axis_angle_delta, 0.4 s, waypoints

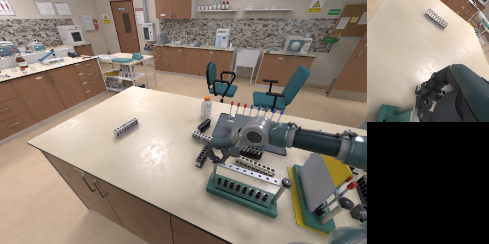R 415 -358 188, 0 0 -100, 95 32 0, 20, tips 14 29 124, 24 64 125, 6 64 125, -10 41 56, -22 41 51. Base. Head -29 35. Camera 128 -48 658, 71 -39 -58, -48 -88 0

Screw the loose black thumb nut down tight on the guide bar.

position: 0.0 0.0 0.0; rotation: 0.00 -0.01 -1.00 36.0; gripper: 0.6; thumb: 0.2 1.2 -0.3; index: -0.1 -0.5 -0.1; middle: 0.0 -0.4 -0.1; ring: 0.0 0.1 0.0; little: 0.0 0.0 -0.1
base: 0.0 0.0 0.0
head: 0.1 -0.1
